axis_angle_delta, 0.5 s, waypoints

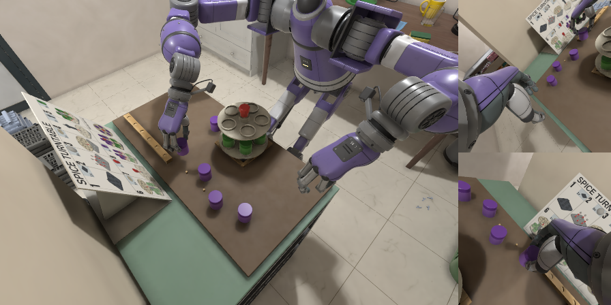R 644 -29 105, 1 0 -100, 94 33 1, 34, tips 15 21 124, 24 69 126, 6 70 125, -10 40 61. L 526 360 203, 0 0 -100, -92 39 -1, 50, tips 15 -14 125, 24 -79 126, 7 -80 126, -10 -41 66. Base. Camera 845 431 652, -41 -47 -79, -73 68 -3

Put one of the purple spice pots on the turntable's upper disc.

right position: -6.0 1.1 9.4; rotation: 0.05 1.00 -0.01 0.5; gripper: 1.9; thumb: 0.1 1.2 -0.2; index: -0.1 -0.7 -0.1; middle: 0.0 -0.5 -0.1; ring: 0.0 0.0 -0.3
left position: 0.0 0.0 0.0; thumb: 0.0 0.0 0.0; index: 0.0 0.0 0.0; middle: 0.0 0.0 0.0; ring: 0.0 0.0 0.0
base: 0.0 0.0 0.0
